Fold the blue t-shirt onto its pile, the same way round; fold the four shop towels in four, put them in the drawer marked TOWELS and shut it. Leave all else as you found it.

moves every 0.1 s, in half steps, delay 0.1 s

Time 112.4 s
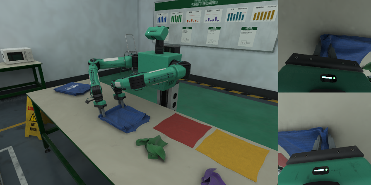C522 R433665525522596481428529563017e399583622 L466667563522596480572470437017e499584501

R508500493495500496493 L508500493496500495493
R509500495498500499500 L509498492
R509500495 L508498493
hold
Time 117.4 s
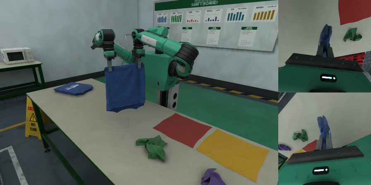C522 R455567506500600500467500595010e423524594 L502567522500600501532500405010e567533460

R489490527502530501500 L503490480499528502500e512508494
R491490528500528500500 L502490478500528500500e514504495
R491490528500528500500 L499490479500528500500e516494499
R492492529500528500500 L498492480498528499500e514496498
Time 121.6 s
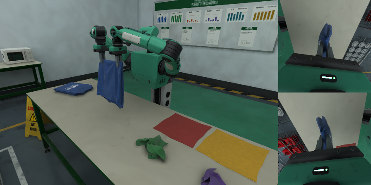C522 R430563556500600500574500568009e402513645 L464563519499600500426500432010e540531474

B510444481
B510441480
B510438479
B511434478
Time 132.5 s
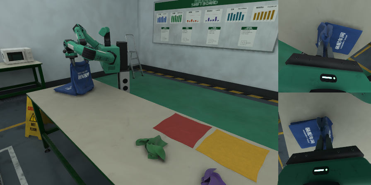C522 R355593692508600497593492464009e316506774 L337593645508600497407509535010e398551584

R470526514497500493500 L472526514497502493500
R470528514497500493500e471526520 L472528514497502493500
R472528516497500493500e473524521 L472528516497500493500
R472528516497502493500 L470526516497500495500
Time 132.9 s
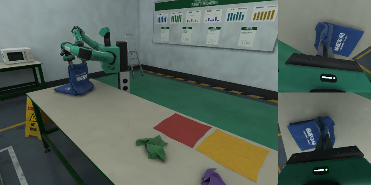C522 R349600695513599495593486465009e310512778 L331599648513599495408514536010e390552587

R470526514497502493500 L470526516497500495500
R470528514497500493500 L470528514497500493500
R470528514497500493500 L470528514497500493500
R472528516497500493500 L472526514497500493500e460502522
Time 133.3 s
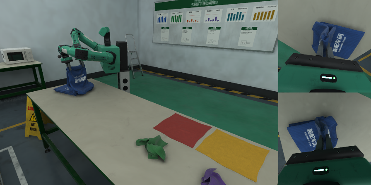C522 R341607697519598493591480465009e304519783 L323607650519598493409520535010e381554591

R474524515497500495500 L474522515499500496500
R477522513497502495500 L477520513499500496500
R484516509 L483516511
R489512506498500498500 L488512508498500498500
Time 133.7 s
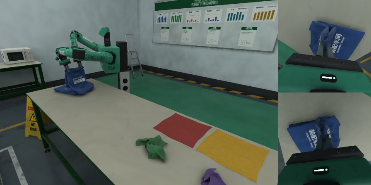C522 R336611699522597492591477465009e300524787 L318611653522597492409523535010e375555595

R495504503
R499500504
hold
L502498502
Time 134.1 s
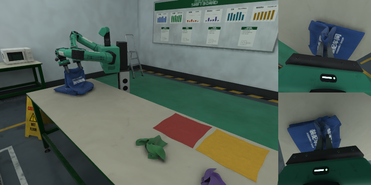C522 R336612700522597492591477465009e299525788 L318612653522597492409524535010e374555595

hold
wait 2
R495500505499500496500e497506505 L495500505498500498500
R486502507e493510513 L486500507497500495500
R475506513497502493500 L477504513497500493500
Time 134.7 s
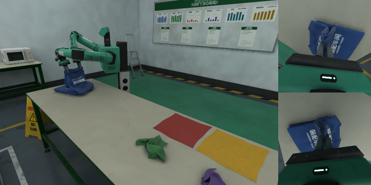C522 R334612700524597491591475466009e299525789 L316612653524597491410525534010e371555597

R470508516498502491500 L470508516497502493500
R468510516496500491500 L468510516498502491500
R470510514495500493500 L470510514496500491500
R473514512497500493500 L472512514495500493500
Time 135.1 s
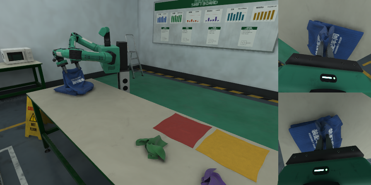C522 R327614703529595489589469466009e295532796 L309614656530595489412532534010e363556603

R475514513497500493500 L475514513497500493500
R475518513498500491500 L475518511497500493500e468492534
R477520511496500491500 L477520513495500493500e467482540
R477524511496502491500 L477522513495500493500e467494538
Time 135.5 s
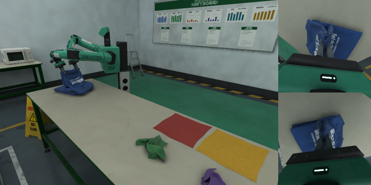C522 R322618705534593488587464467009e293539801 L304618658534593487413537533010e357555610

R477526511495502493500 L477524511497500493500
R477526509497500493500 L477526509498500491500
R479528510498500491500e490532510 L479528510498500491500
R479530510498500491500 L479530510495500493500
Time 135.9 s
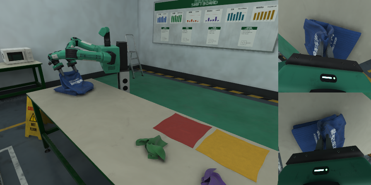C522 R316624707540590485584457468009e290546804 L298624660541590485416543532009e350558616

R479528510496500491500 L479528510495500493500
R479528510495500493500 L479528510498500491500
R479526510497500493500 L479526510498500491500e470512543
R479526510498500491500 L481526510495500493500e469500550
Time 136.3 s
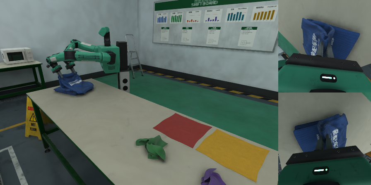C522 R312630709545588483582452469009e289553807 L294630662546587483418549531009e344562624

R479526510496502489500 L479524510495500493500e469510550
R479526510496502491500 L479526510496500491500e469528548
R480526508496500491500 L479526510496500489500e473530549
R480526508496500489500 L481526510496500491500
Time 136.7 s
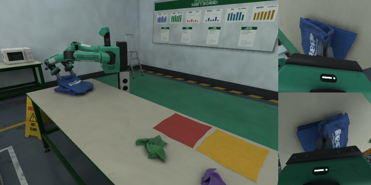C522 R307636711551584480578445470009e288561810 L289636664552583481422555530009e339565634

R480526508496500489500 L482526508496500491500
R482526508496500491500 L482526508496500491500
R482526508496500491500 L479526510496502491500
R480526508496500491500e498534502 L479526510496502491500
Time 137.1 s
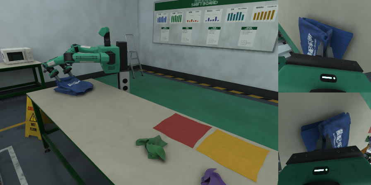C522 R302642713557579478574439472009e287568812 L284642666557579478426561528009e334572644

R480526508496500489500e498532500 L482526508496500491500
R482524508496502491500e498528498 L484526507496500491500
R486522507497500493500 L487522505496500491500e486542573
R490516506497500493500 L492518507497500493500e487532567
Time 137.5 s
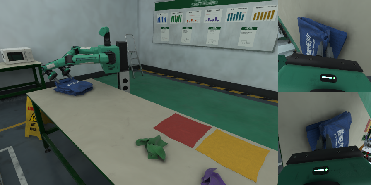C522 R298648714562574476569433474009e287574812 L280648668563574476431567527009e330581657

R493510503 L493508505498500498500e492516558
hold
R502502498500500498500
hold
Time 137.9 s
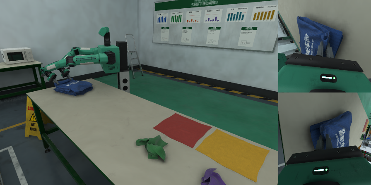C522 R296650715565572475567431474009e287575812 L278650668565572475433569526009e329582663

R502498498
hold
hold
L507498497
R503498497 L507498495
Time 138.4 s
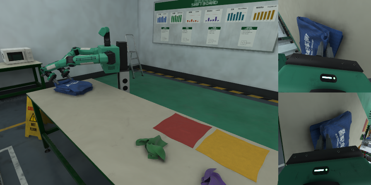C522 R296650715565572475567430474009e287575811 L278650668565572475433569526009e329582662

L507498495
hold
hold
hold
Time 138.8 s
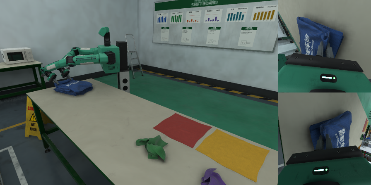C522 R296650715565572475567430474009e287576811 L278650668565572475433569526009e329581661

hold
R502498498500500500510 L504498499500500500510
R502498498500500500509 L504500499500500500509
R502500498 L506500499
R502500498500500500509 L506500499500500500508
R504500499 L505500497
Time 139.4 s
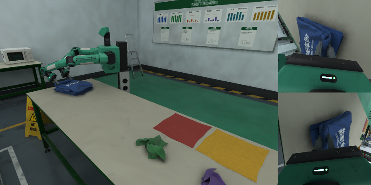C522 R296650715565572475567430474024e287576811 L278650668565572475433569526027e329581661

R504500499500500500512 L504500499500500500509
L506500499
R500500500500500502500 L504500499
R496496501501500504500 L498494500500500502500
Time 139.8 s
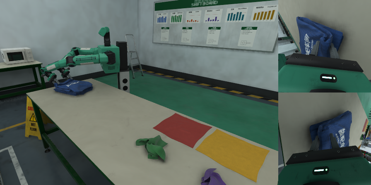C522 R296651715565572475567430474036e287576811 L278651668565572475433569526036e329582662

R489488504503500505503 L491488504501500504504
R482480506503500507500 L484480507502500509500
R477476509504500509503 L482476508504500511500
R482472508504500511500 L484472509506500511500
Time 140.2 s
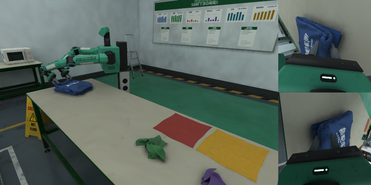C522 R293648716562575476570434473042e287573812 L275648669562575476430566526040e329580664

R487472505506500511500 L489472506506500511505
R493470503505500513500 L496470501505500513500
R498468500506500518505 L500468498507500516500
R500468500506500518500 L500466498506500518500e509454461
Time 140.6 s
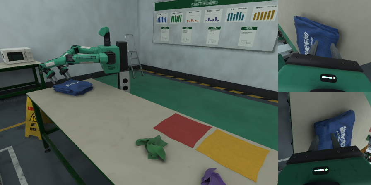C522 R290641717553582479577443471047e287566813 L272642670553582480423557530045e330573657

R500466500506500518500 L502466500506500518505e512454464
R500468502507500516500 L502466502507500516500
R500470500507500516503 L500470500507500514500
R500476498506500511500 L500476500506500511500
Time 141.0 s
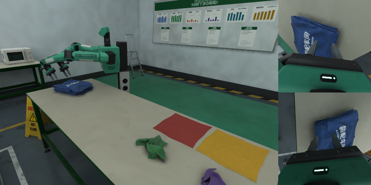C522 R289636718544588483582453468050e289558813 L272636671544588483418547532050e333563649

R500482498504500509500 L502482498504498509500
R502488500 L504490499
Re500494492
R502498500 L502496500
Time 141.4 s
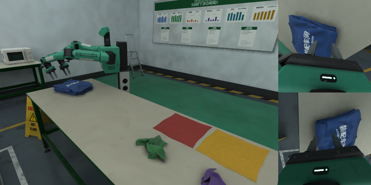C522 R289633717539591485585458467050e289555812 L272633671540591485415542532050e334561646

hold
hold
hold
R507490516499494504500 L522490503499496504500
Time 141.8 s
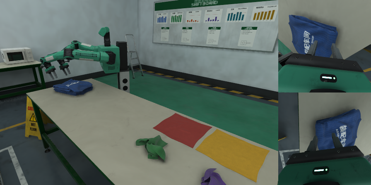C522 R289633717539591485585458467050e289554812 L271633671540591485415542532050e334561646

R510480537500486508497 L544482505500488508500
R517468561499480512500 L570468509499480512500e537448434
R522464578501476515500 L587464513500476516497e549438427
R520466588501472516500 L595466515501472516500e557438426
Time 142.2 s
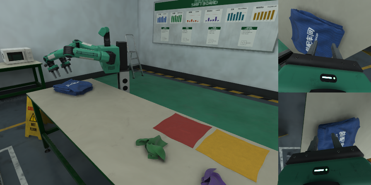C522 R292627729533594489591465479047e293550823 L284628673533594489408534521047e342550633

R520474588502472517500 L597472515500472516500
R518482586502472517500e534486571 L595482515501472516500
R520490588502472517496e537494574 L595490515501470516497
R520492588500470518500e543502577 L597494515501470516500
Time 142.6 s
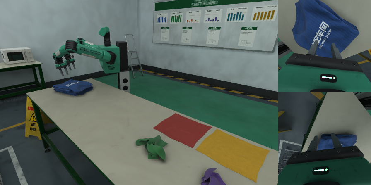C522 R296623751521598496598479501043e301548840 L306624677520598496402520499044e355539619

R521494591500470518500e547510578 L599494515501470516500
R521496591502472517500e549516576 L599496515500470516500
R520496588502472517497e554522579 L597496515502472517497
R519496582500474516500e559530576 L592498512500474516500
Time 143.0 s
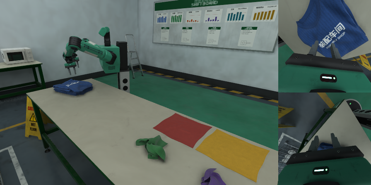C522 R300623770508600499597492522040e313551858 L327623681507600499403507478041e367531611

R517498573501476515500e557532568 L582498510501476515500
R514498558501482513500 L563498510500482510500
R509498541502486509500 L544498505501488506500
R506500522 L524500501502492502500
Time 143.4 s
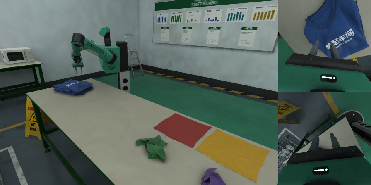C522 R302623781500600500594500534040e324558871 L338623683500600500406500467041e374526609

hold
L502500498500500500500
hold
hold
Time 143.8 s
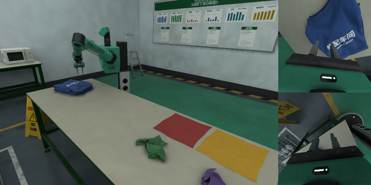C522 R302623781500600500594500534040e324558871 L339623683500600500406500466041e374526609

L504498499 B499501500
B498505501
B497509502
B497513503
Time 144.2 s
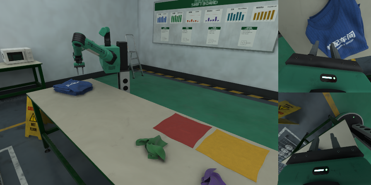C522 R304623779500600500594500534040e325558869 L341623681500600500406500465041e376526607

B495516503
B494520504
B492523505
B491527506
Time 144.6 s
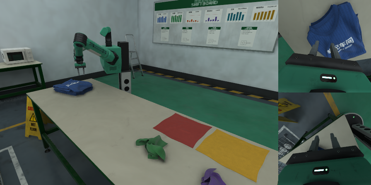C522 R308623772500600500593500536040e329558861 L346623673500600500407500464041e383526600

B490531506
B490535507
B488537508
B487540509
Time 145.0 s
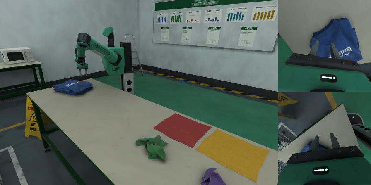C522 R317623757500600500593500537040e336558847 L357623660500600500407500462041e395526587

B486544509
B485547510
R503496497 B484549510
B483552511
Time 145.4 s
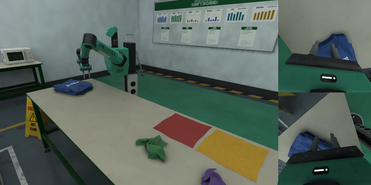C522 R329623738500600500592500540040e345558829 L372623642500600500408500460041e412526570

B482555511
B481558512
B481560513
B480562513
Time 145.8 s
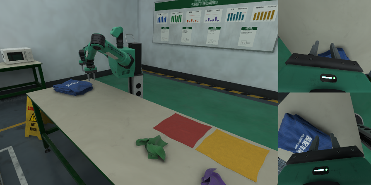C522 R347623711500600500590500544040e358558806 L395623617500600500410500456041e435526550

B480563513
B479566514
B478567514
B477568514
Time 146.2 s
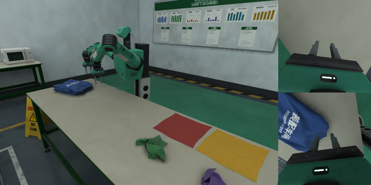C522 R364623689500600500588500547040e374558780 L415623596500600500412500453041e460526528

B477570515
B477571516
B477571515
B476573515
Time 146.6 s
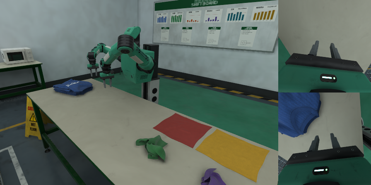C522 R387623661500600500586500551040e392558753 L441623571500600500414500449041e490526505

B476573515
B476574516
B476573516
R503498499 B476574516
